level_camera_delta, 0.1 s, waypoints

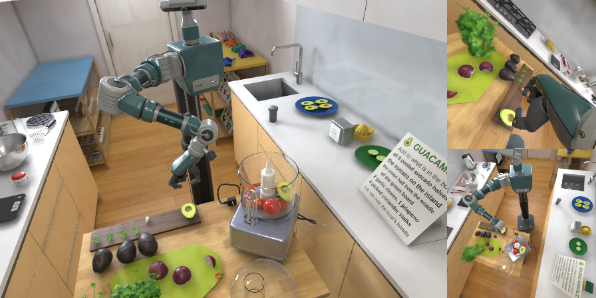R -182 683 776, 0 100 0, -95 0 -31, 18, tips 17 24 107, 17 70 108, 6 44 74, -10 40 66, -22 39 60. Base. Camera 886, -4 56 83, 100 7 0

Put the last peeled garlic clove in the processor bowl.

R420550510500503500501t500499500i501500500m500500500r500500500l501501500 B499500499
